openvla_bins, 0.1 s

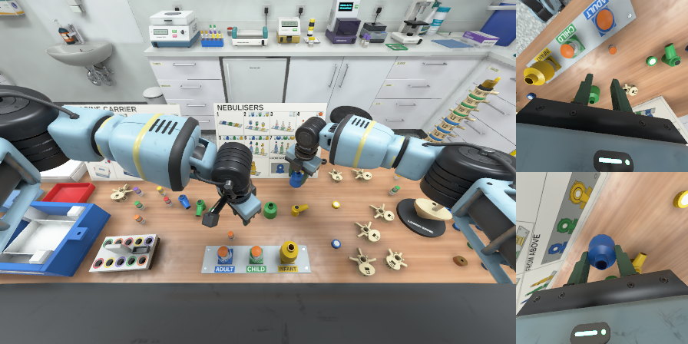R 148 19 650, -2 63 78, 73 54 -42, 44. L -46 123 481, 0 64 77, -69 -56 46, 33. Base. Head 0 50. Camera 592, 0 -64 -77

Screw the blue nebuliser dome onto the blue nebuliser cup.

115 133 112 128 120 119 78 108 122 138 128 118 116 77 128 128 128 128 128
